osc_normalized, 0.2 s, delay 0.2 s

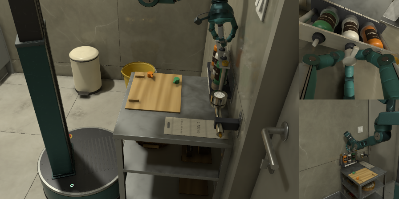R 617 -294 261, 27 -2 -96, 50 86 12, 21, tips 0 -18 151, 17 10 151, -16 9 151. Base. Camera 53 -1251 773, 21 77 -60, 97 -26 1

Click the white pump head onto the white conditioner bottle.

[-0.003, 0.001, -0.001, -0.003, -0.006, 0.000, 0.91, 0.000, 0.000, 0.000, 0.000, 0.000, 0.000, 0.000, 0.000, 0.000, 0.000, 0.000, 0.000]
